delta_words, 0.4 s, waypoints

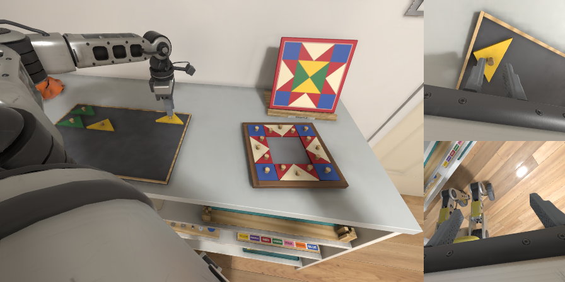R 378 183 -84, 0 100 0, 78 0 -63, 110. L -147 379 503, 0 100 0, 6 0 -100, 29. Base. Head 39 47. Camera 1242, 0 74 68, 100 0 0

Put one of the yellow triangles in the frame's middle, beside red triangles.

R right 0 L left 9 down 8 away 5 tipaway 0 B500500500 E500500
